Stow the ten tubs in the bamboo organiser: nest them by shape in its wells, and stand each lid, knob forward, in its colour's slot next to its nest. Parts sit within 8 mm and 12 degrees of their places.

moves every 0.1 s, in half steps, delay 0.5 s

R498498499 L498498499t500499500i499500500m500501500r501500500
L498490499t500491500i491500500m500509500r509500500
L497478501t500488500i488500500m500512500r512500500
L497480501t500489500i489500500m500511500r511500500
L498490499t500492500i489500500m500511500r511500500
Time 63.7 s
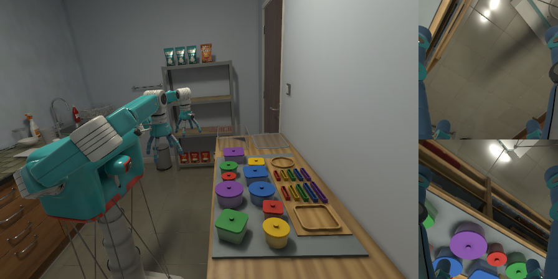C520 R449579445500600499524501597126t500427623i572500623m500572623r428500623e425538379 L464588543501600500476501403126t500573623i573500623m500427623r427500623e420549599

L500496500t500494500i489500500m500511500r511500500
Lt500495500i489500500m500511500r511500500
Lt500495500i489500500m500511500r511500500
Lt500494500i489500500m500511500r511500500
L497496501t500492500i489500500m500511500r511500500
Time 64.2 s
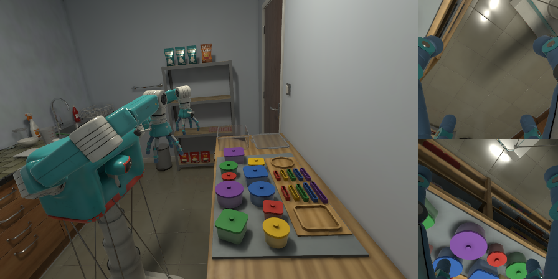C520 R449579445499600499524501597126t500427623i572500623m500572623r428500623e425538379 L463585543501600500476500403107t500560623i560500623m500440623r440500623e420549599

Lt500491500i488500500m500512500r512500500
Lt500491500i488500500m500512500r512500500
L498496499t500492500i488500500m500512500r512500500
Lt500489500i487500500m500513500r513500500
Lt500488500i488500500m500512500r512500500
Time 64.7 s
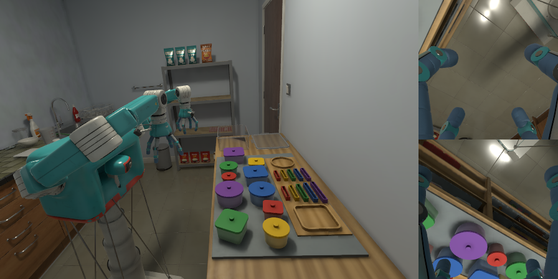C520 R449579445499600499524501597126t500427623i572500623m500572623r428500623e425538379 L464585543501600500476500403082t500551624i544500624m500456624r456500624e420549598

Lt500487499i494500499m500506499r506500499
Lt500487499i495500499m500505499r505500499 B500500499
Lt500496499i493500498m500507498r507500498 B501500495
Lt500490496i481500492m500519492r519500492 B503500488
Lt500496500i500500501m500500501r500500501 B505500480
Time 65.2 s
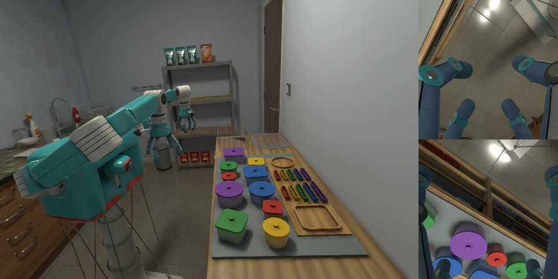C520 R449579445499600499524501597126t500427623i572500623m500572623r428500623e425538379 L463585543501600500476500403047t500535624i526500624m500474624r474500624e420549598

Lt500491497i490500495m500510495r510500495 B507499474
Lt500503502i509500503m500491503r491500503 B508498469
Lt500501501i507500502m500493502r493500502 B509497465
Lt500503502 B511496461
L501498498t500500501 B513495457
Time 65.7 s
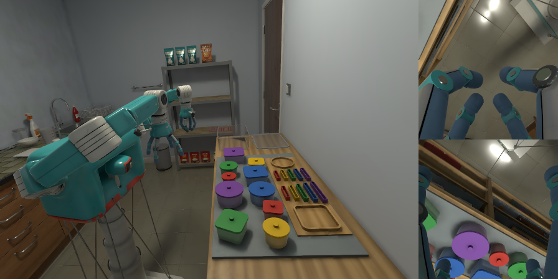C520 R450579443499600499526501597126t500427623i572500623m500572623r428500623e424538378 L466585541501600500474500403021t500522621i513500620m500487620r487500620e422549598

R501498498 B515494454
B516492452
L501498498 B517491451
B518489450
B520487448
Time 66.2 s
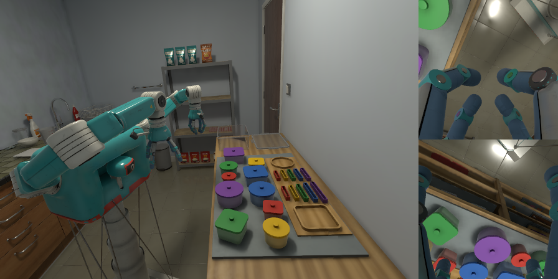C520 R450579431499600499539501592126t500427623i572500623m500572623r428500623e417538370 L481585525501600500461500408027t500521623i520500622m500480622r480500622e444549588

B522485447
B523484445
B524482442
R498498499 B524480440
B525479438
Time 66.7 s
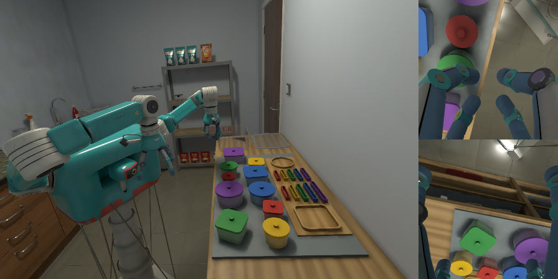C520 R449579409499600500561501579126t500427623i572500623m500572623r428500623e401538359 L501585493501600500439500421028t500521623i520500623m500480623r479500623e481549564

B525477437
B525475437
B524473437
L499498497 B523470438
B523468439
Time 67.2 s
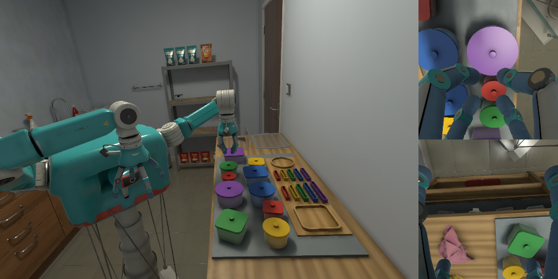C520 R440579381499600500583501556126t500427623i572500623m500572623r428500623e377538348 L517585444501600500417500444028t500521623i521500623m500480623r479500623e522549514

B523466441
B522464442
B520462444
B519459447
B519457451
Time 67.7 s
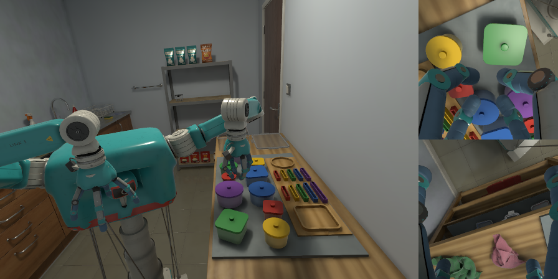C520 R424579357499600500596501527126t500427623i572500623m500572623r428500623e354538345 L516585393501600499404500472028t500521623i521500623m500480623r479500623e543549457

R498498499 B518455454
L499498502 B516453458
B514451463
B512449469
B511447474
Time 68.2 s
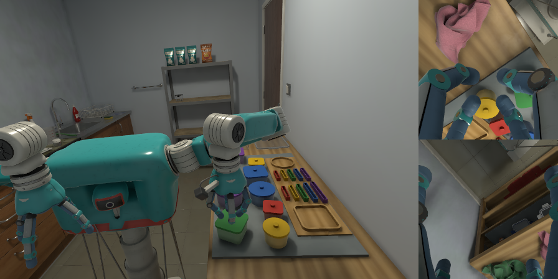C520 R406579341499600500600501502126t500427623i572500623m500572623r428500623e337538347 L504585352500600499400500498028t500521623i521500623m500480623r479500623e547549412

B511445478
B511444484
B511443489
B512442495
B511441501
